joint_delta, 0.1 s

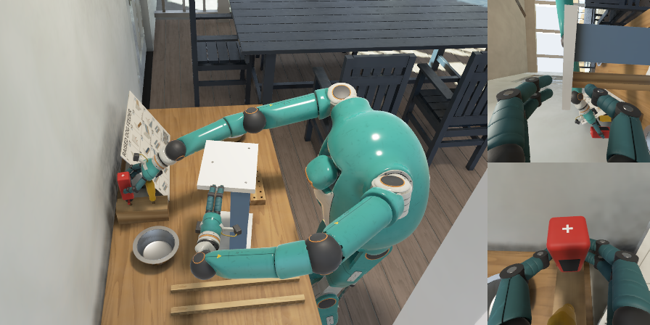R joints 86 20 -66 27 -128 33 -55, 819 -125 178, 80 6 -60, 8 -100 0, 39, tips 0 -28 145, 12 29 146, -12 28 146. L joints 98 63 -107 69 25 84 66, 508 135 368, -22 -98 0, 0 0 -100, 49, tips 0 33 145, 12 -33 147, -12 -32 147. Torso joints 479. Base. Camera 566 958 1283, -11 -72 -68, -99 12 4

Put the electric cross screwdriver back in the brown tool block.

R500500500500500500500504t500498500i500503500m500503500 L499500500500500500500499t500500500i500500500m500500500 B500500500
